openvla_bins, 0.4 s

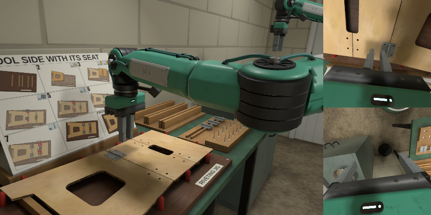R 579 -294 1169, -3 96 27, -59 20 -78, 110. L -102 81 665, -4 96 27, -60 19 -78, 16. Base. Camera 338, 4 -96 -27

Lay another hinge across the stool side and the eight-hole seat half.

128 128 128 128 128 128 255 179 113 180 128 128 128 38 128 128 128
